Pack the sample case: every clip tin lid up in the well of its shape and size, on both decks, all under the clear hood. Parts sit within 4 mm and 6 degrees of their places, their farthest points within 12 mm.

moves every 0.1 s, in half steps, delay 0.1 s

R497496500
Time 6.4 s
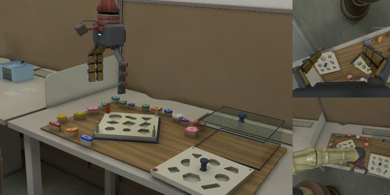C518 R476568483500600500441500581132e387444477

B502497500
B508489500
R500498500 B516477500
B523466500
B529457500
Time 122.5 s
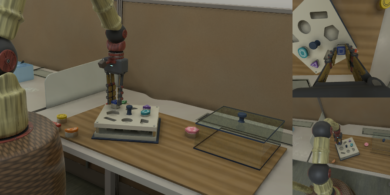C518 R472613591500600500417500556029e439471522

R498508497
R499508496500500500510
R500504497500500500509
hold
hold
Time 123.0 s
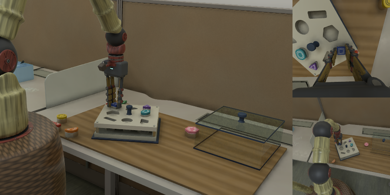C518 R472616591500600500417500556029e439473524

hold
hold
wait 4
R500498497
hold
hold
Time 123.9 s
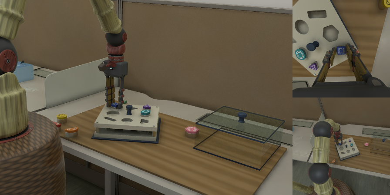C518 R472616591500600500417500556038e439473524

hold
R500488497
R500478497
R499468498
R499466498500500500504
R500472503500498500500
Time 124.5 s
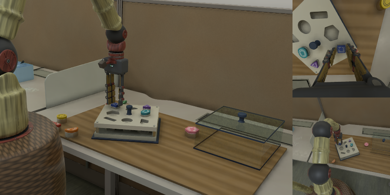C518 R472611591501600500417500556038e438470522

R501482512
R503492532500494500500
R507494554500490500500
R508496573500486500500
R507498583500484500500
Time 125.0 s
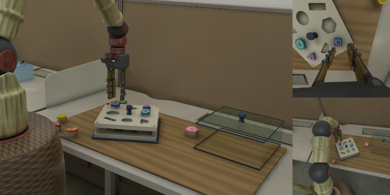C518 R473609600500600500414500551042e439472525

R508500587501484502500
R510506586503484500500
R509518585503484500500
R507530583502484499500
R507540576502486499500
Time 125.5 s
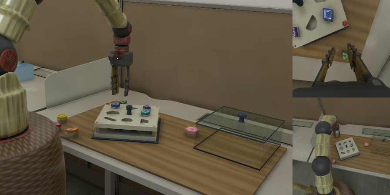C518 R476612623500600499408500538042e441486538

R506542564503490500500
R504532541503492500500
R502520520
hold
R499500498
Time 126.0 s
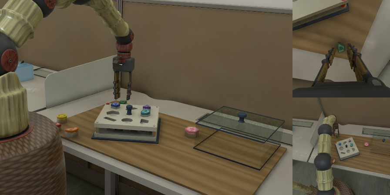C518 R477621635500600499405500531042e443502548

hold
hold
R499506498
R499514498
R499520496
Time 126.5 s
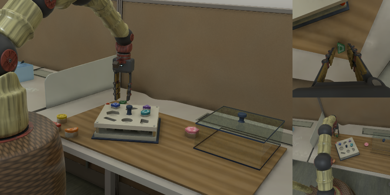C518 R477623635500600500405500532042e443503549

R500520497
R500516497
R499510498502500499481
R499504498
R499500496
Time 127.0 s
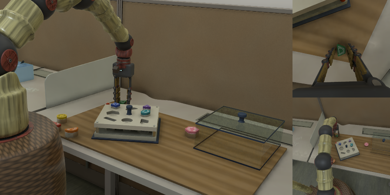C518 R477628636500600500405500532042e443506550

R499498496
hold
hold
hold
hold
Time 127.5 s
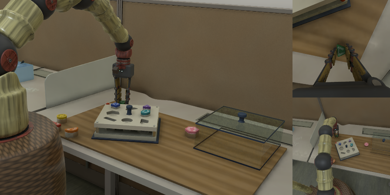C518 R477628636500600500405500532028e443506550

R499496496500500500493
R499496496500500500504
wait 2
R500486497
R501476494500504500500
R502456486500512500500
R504442475500522500500
R508426467500532500500
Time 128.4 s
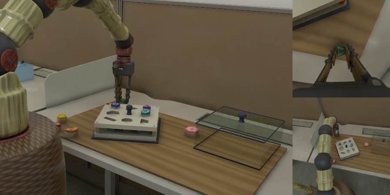C518 R477625634500600500406500535028e443503548

R512422462498538501500
R514422461498540501500
R514428461500540500500
R513440459500540500500
R512456457498540501500
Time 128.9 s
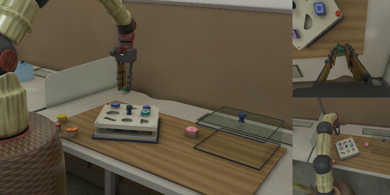C518 R481605625500600501425500566028e443485537

R512474457498540501500
R513486459500540500500
R513494459499540498500
R511494460499540498500
R512496457500540500500
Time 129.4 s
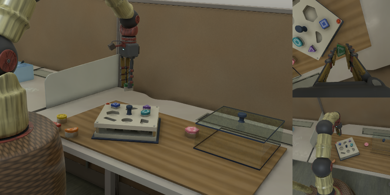C518 R484601616500600501450500587028e443479532

R512496457500540500500
R513496459500540500500
R513496459498540501500
R512496457498540501500
R513496459500540500500
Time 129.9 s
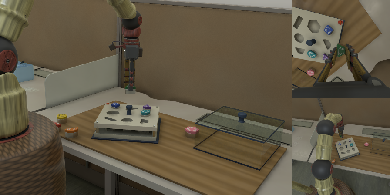C518 R487601606500600500484500599028e444475527

R511494460500540500500
R512496457500540500500
R512496457500540500500
R513498459499540498500
R513496459499540498500
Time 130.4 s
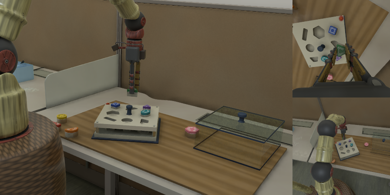C518 R490601595500600500520500598028e446471521

R513496459500540500500
R512496457500540500500
R513494459500540500500
R512496457500540500500
R513496459500540500500
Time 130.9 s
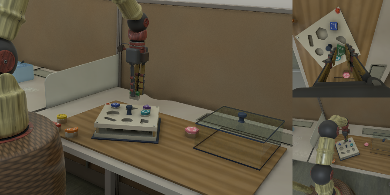C518 R494601585500600500554500584028e447468516

R511496460500540500500
R513496459499540498500
R513496459499540498500
R512498457500540500500
R513496459500540500500
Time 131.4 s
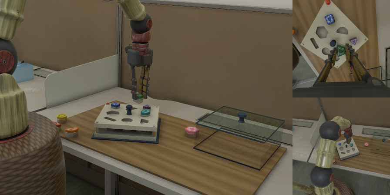C518 R497601575500600500580500560028e447465510

R511496460500540500500
R511498460500540500500
R513500459500540500500
R512512457500540500500
R512524457499540498500
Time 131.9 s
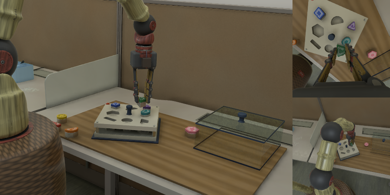C518 R500601566500600500596500527028e449463505

R511534460499538498500
R511536463500534500500
R508530473500526500500
R504520482500516500500
hold
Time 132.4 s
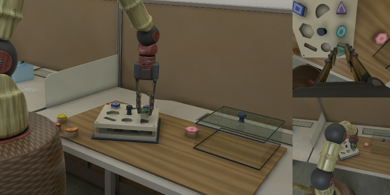C518 R503610557500600500600500496028e452465504

R499500496
hold
hold
R500498497
R500502497
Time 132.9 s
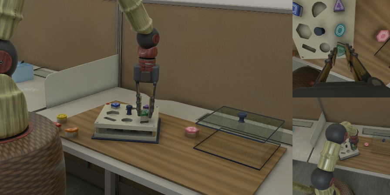C518 R504611556500600500600500493028e453466504

R500506497
R499508498
R499508498
R498508497
R499508496
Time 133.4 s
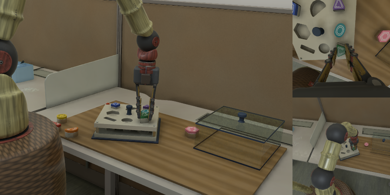C518 R504614556500600499600500493028e454467505

R500508497
R500506497502500499510
R499504498500500500509
R498500497
hold
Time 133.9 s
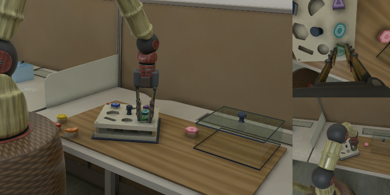C518 R504616556500600500600500493028e455469505

hold
hold
hold
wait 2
R500488497
R500480497
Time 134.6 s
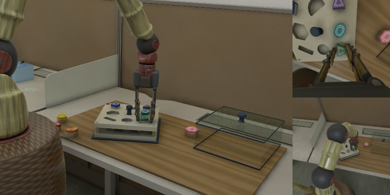C518 R504616556500600499600500493037e455468505

R499470498
R498466497502500499525
R503470498
R509482499500498500500
R530494501498492501500
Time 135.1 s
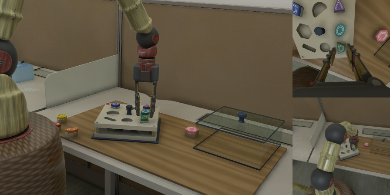C518 R504610556501600500600499493037e452465503

R552496505500484500500
R575498506501476502500
R589498505501472502500
R598500507500470500500
R599506508500470497500
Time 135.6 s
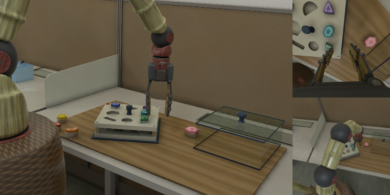C518 R518610557499600500600501509061e461470505

R599518508502468499500
R595532506502470499500
R588540506502472499500
R574542504500476497500
R548532503500484497500
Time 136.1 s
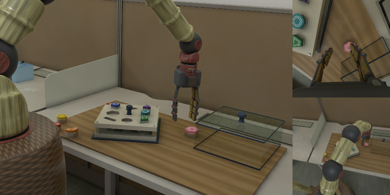C518 R544616560499600500594501535062e476485508

R524520500
R507506500
hold
R499498498502498499500
hold
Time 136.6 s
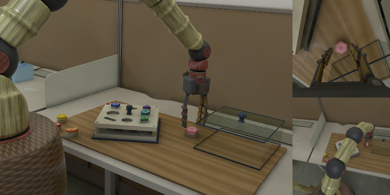C518 R551622561500600500591500542062e481491510

R499498498500500500500
hold
hold
R499504496
R499512496
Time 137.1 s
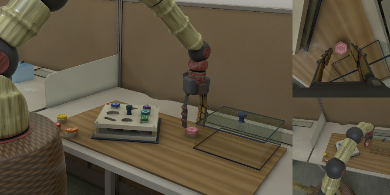C518 R551622561500600500591500542062e481492510

R499520496
R499520498
R499518498
R499510498502500499481
R499504498
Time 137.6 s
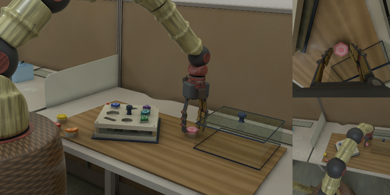C518 R551627561500600500591500542062e482495511

R498500497500500500500
hold
R500498497
hold
hold
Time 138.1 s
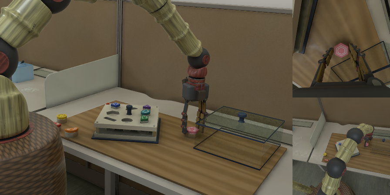C518 R551628561500600500591500542053e482495511

hold
hold
R496488498500500500494
R494476499
R481456501500494500500
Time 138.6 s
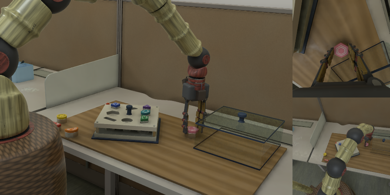C518 R551627561500600500591500542048e482495511

R463442504500490500500
R443428509500484500500
R428422512500480500500
R419422513500476500500
R416430513500476503500
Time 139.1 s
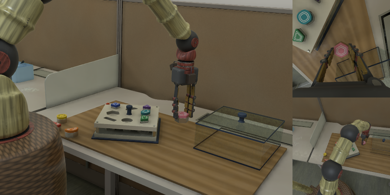C518 R538611563501600501584499553048e473482509

R416442513500476503500
R418456512500476503500
R418474512500474503500
R416488513500474503500
R416496513498476501500
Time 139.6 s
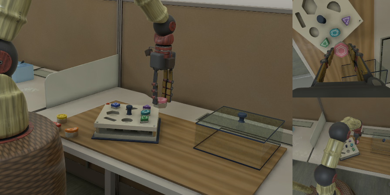C518 R516601567500600500570499571048e458468507

R416496513500476500500
R416496513501476502500
R415496511501476502500
R418496512501476502500
R418496512500476500500
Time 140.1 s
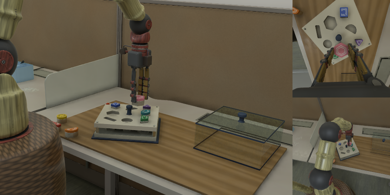C518 R492600571501600500552499586048e444462507

R419498513501476502500
R419502513500476503500
R431512510500480503500
R446524507500484500500
R468534503501490502500
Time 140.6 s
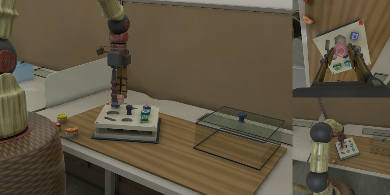C518 R475603574500600500536500593048e437461508

R484536499
R496530498
R498518497
R498508497
hold
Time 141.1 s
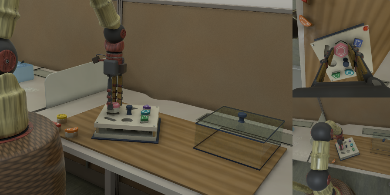C518 R472611575500600500533500595048e437464512

hold
hold
R500498497
R500502497
R500506497
R500508497
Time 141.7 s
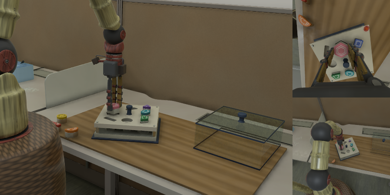C518 R472612575500600500533500595048e437465512

R500508497
R499508498
R499508498
R499506498
R500504497500500500510
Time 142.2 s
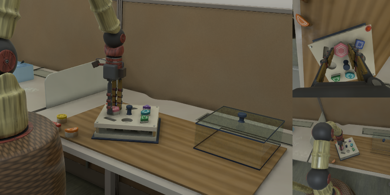C518 R471615575500600500533500595048e438466514

R500502497500500500509
hold
hold
hold
hold
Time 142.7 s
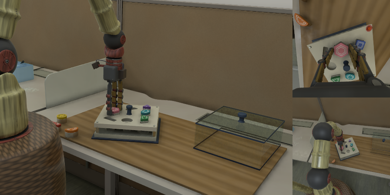C518 R472616575500600500533500595057e439467515

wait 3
R499490498
R499480498
R499470498
R497466495502500499473
R483472493500502500500
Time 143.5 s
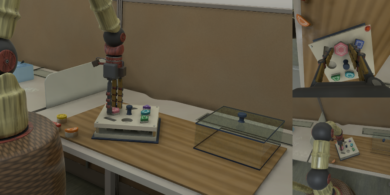C518 R472612575500600500533500595057e437464512

R466482490500504500500
R440492484500508500500
R417496480500510500500
R401498475500512500500
R395496474500512500500
